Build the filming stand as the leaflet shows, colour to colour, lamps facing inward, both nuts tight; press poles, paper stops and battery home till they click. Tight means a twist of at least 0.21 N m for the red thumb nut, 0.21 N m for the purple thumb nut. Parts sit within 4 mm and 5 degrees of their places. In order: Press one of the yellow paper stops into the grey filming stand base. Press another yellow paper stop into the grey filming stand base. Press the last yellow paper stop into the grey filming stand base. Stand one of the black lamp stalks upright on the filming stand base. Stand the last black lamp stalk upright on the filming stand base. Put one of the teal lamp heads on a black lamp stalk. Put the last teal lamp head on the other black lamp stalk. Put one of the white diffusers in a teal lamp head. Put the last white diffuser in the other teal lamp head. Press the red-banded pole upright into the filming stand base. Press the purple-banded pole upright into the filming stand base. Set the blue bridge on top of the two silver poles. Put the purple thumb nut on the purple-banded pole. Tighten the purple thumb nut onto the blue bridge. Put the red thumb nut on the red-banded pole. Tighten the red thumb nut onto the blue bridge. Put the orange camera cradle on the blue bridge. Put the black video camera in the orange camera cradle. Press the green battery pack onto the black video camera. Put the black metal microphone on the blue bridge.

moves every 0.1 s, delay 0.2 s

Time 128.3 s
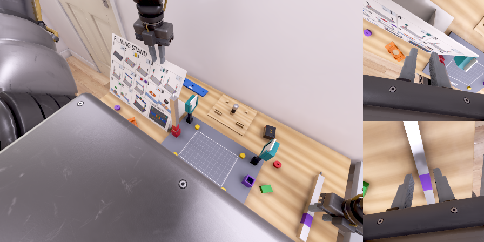C559 R616652250500600500578500438034e650550210 L480592370500600501594500466022e421510358

hold
hold
R500504500
R500508500
R500514499
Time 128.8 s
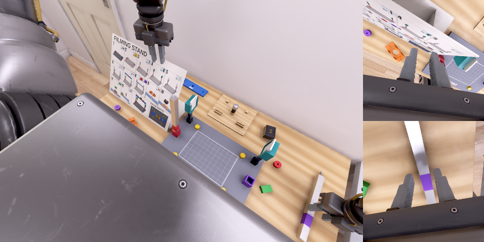C559 R616652250500600500578500438034e650551211 L480592370500600501594500466022e421510358

R500518499
R499518500
R500515500
R500511500
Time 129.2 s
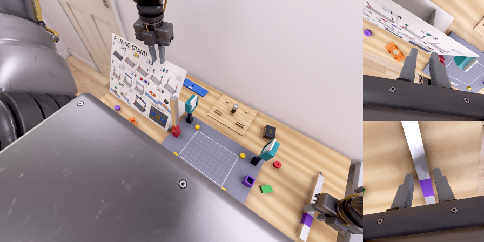C559 R616658250500600500578500438034e649554211 L480592370500600501594500466022e421510358

R500508500500501500466
hold
hold
R500499500
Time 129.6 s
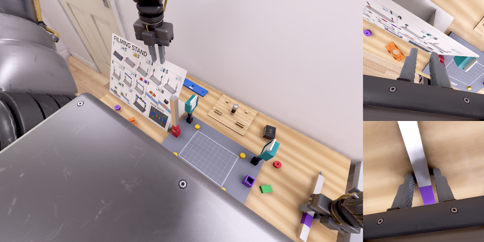C559 R616662250500600500578500437020e649558212 L480592370500600501594500466022e421510358

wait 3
R500499500
hold
hold
R500493500
R500486500501499500500
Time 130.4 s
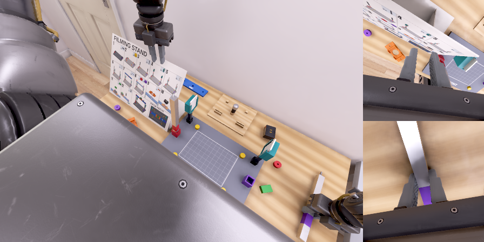C559 R616662250500600500578500437019e649558212 L480592370500600501594500466022e421510358

R499482501505497501500
R498482503509494501500
R496480505513491502500
R493479506515489502500
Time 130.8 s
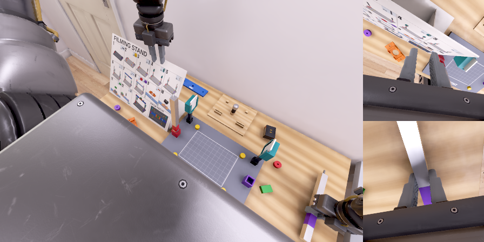C559 R616657250499600504580503440019e649555209 L480592369500600501594500466022e421510358

R491478508516488502500
R488478509517488502500
R486479510517488502500
R484480510517488503500
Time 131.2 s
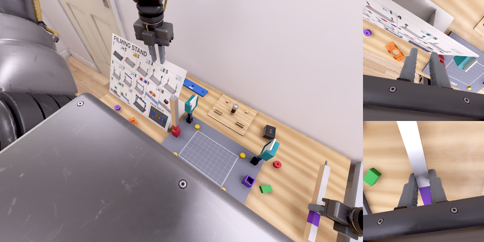C559 R613649253495597524588515455019e650553195 L480592370500600501594500466022e421510358

R484482510517488503500
R483482510517489503500
R481483511517489502500
R480483511517488502500
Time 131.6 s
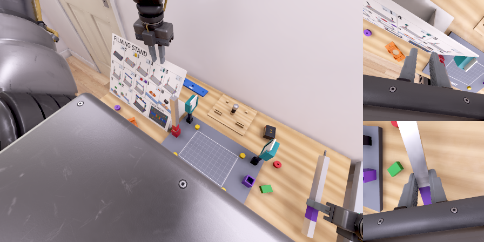C559 R605640257485587546593528478019e647555176 L480592370500600501594500466022e421510358

R480484511517488502500
R480484511517488503500
R479485511517488503500e496504490
R478485510517488503500
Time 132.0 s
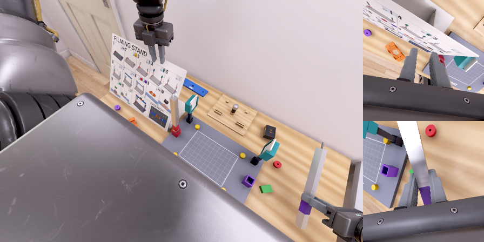C559 R598633262474574562594533501019e645557168 L480592370500600501594500466022e421510358

R479486510517488502500
R478487510517488502500
R478487510517488502500
R478486510517488503500
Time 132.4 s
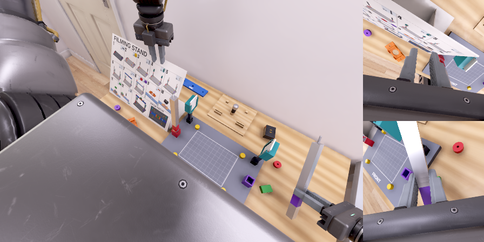C559 R590629266462559571592533522019e644559167 L480592370500600501594500466022e421510358

R478486510517488503500
R477487509516488502500
R477488509516488502500
R477489509516488503500
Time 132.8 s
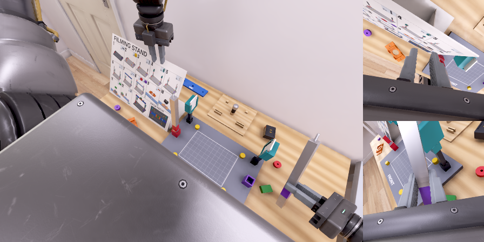C559 R581623270448541575585528544019e644563169 L480592370500600501594500466022e421510358

R477490509517488503500e504513522
R478491508517488502500
R478494508517488502500
R478497507516489502500
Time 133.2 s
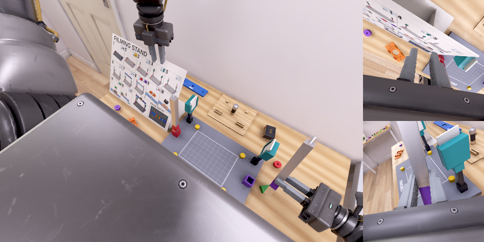C559 R571618274433519571574516565019e646570179 L480592370500600501594500466022e421510358

R482502505514490502500
R488505503511492502500
R493506502508494501500
R496505501505496501500
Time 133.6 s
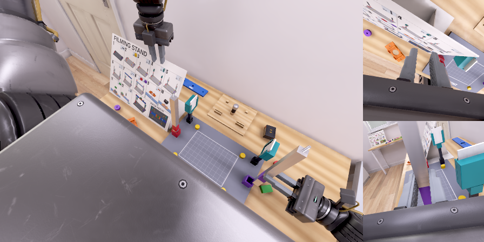C559 R563618276423504563563504577019e645577188 L480592370500600501594500466022e421510358

hold
R499501500501499500500
hold
hold
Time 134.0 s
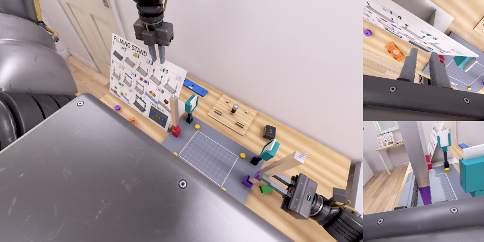C559 R562620277420500560560501580019e645579190 L480592370500600501594500466022e421510358

hold
R500501499
R500503499
R501505499
R501506500
R500506500
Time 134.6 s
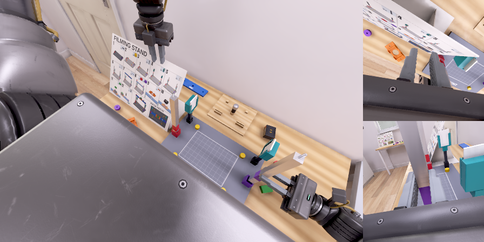C559 R562621276420500560560500580019e645579190 L480592370500600501594500466022e421510358

R500505500
R500505500
R500506500
R500506500
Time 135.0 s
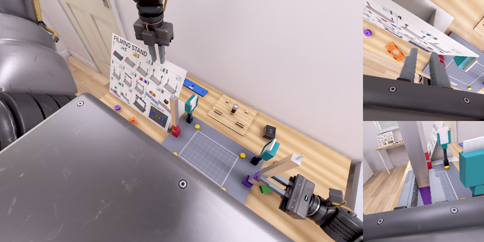C559 R562623276420500560560500580019e644581191 L480592370500600501594500466022e421510358

R500506500
R500506500
R500506499
R500506499
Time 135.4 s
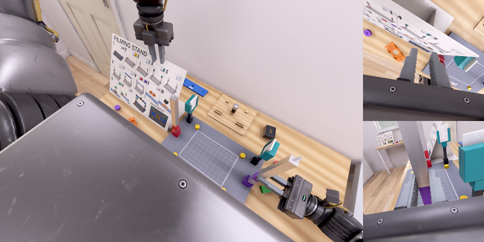C559 R563625277420500560560500580019e644582191 L480592370500600501594500466022e421510358

R500506500
R500506500
R500505500
R500506500
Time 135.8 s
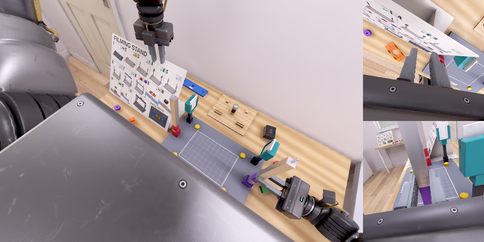C559 R563628276420500560560500580019e643584192 L480592370500600501594500466022e421510358

R499506500
R499506500
R500505500
R500506500
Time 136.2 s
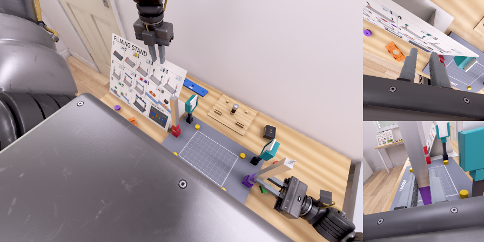C559 R562631276420500560560500580019e643585193 L480592370500600501594500466022e421510358

R500506500
R500506500
R500505499
R500507499
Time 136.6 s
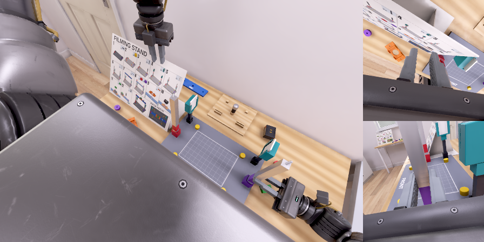C559 R563633277420500560560500580019e642587193 L480592370500600501594500466022e421510358

R500509500
R500511500
R500511499
R500512499
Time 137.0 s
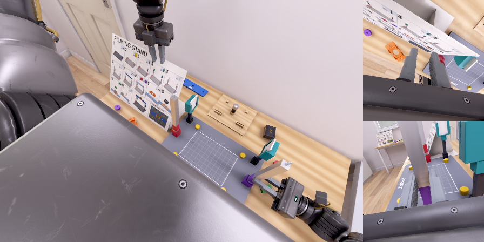C559 R563634277420499560560500580019e642588194 L480592370500600501594500466022e421510358

hold
hold
R500506499e502496502 L503499507500498500540e504494499
R500501499497501498515e503493501 L505498514500495500540e508490498
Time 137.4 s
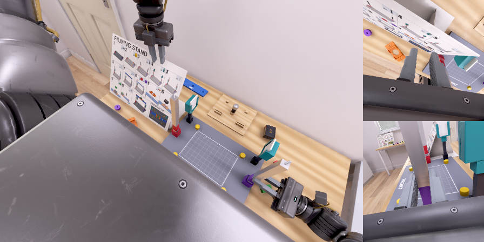C559 R563634277420497560560499580019e642588194 L480592370500600501594500466022e421510359

R500499499 L509498524500491500540e513491500
R501499499 L511499532500487500537
R506499495 L513503540500484500500
R512500491 L514508546500482500500
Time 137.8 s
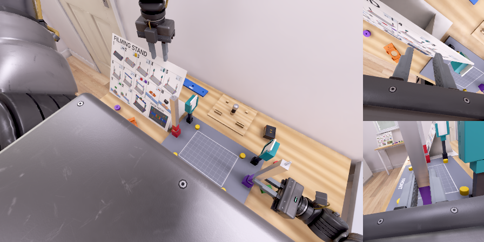C559 R562634276421498561561500579019e642587194 L481591374500600501596500472042e424508358

R520501486498500498500 L516514549500481500500
R524500484497501497500 L516519548501480500500
R526494485493504494500 L514525544501480500500
R525488487489506491500 L513530541501480500500
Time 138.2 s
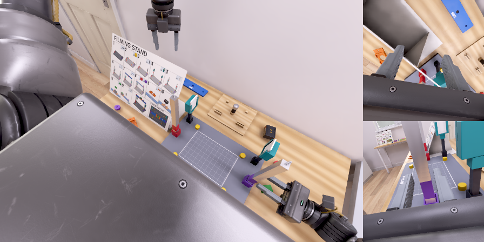C559 R568634272421502561561501579034e644582187 L488595394500600500600500500064e439512363

R527482490486507488500 L511536536501480500500
R528480492485507488500 L510541533501480500500
R529480493486506488500 L509545527501481500500
R530480492486507488500 L508549523500480500500
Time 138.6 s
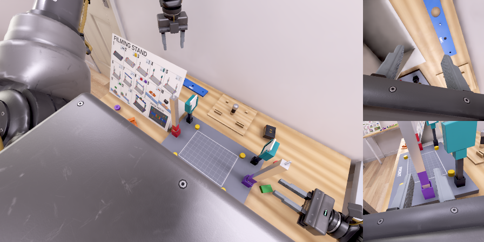C559 R579628267428522566568504573034e645567174 L493607410500600500596500528064e453523368

R532482491485507488500 L506551517500480499500
R533483490485507488500 L504552514501480499500
R533485489485507488500 L502552510501481500500
R534486489486507488500 L502551507501482500500e518548500
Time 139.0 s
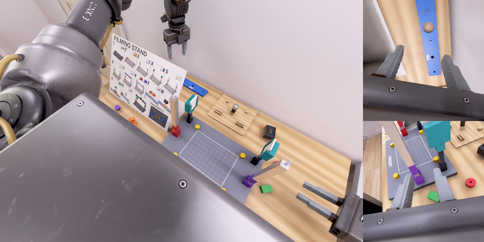C559 R592621264440547565576507565034e642555162 L496627419500600499585500553064e464540370

R535488488485507488500 L501545504500484500500e517543496
R536489488485507488500 L500538502500486500500
R536489487485507487500 L501527501501490500500
R535489487486506488500 L500517500501494500500
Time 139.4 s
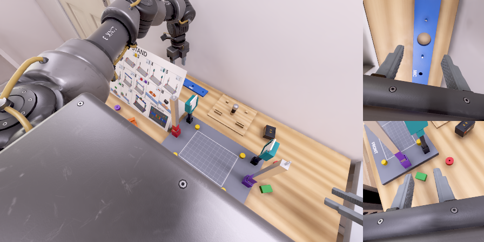C559 R604616259454565560582506557034e641551158 L497644422500600500571500570064e470554369

R531491489487506489500 L500507500500497500500
R526493491489505491500
R519496494492503494500
R512498496495502496500
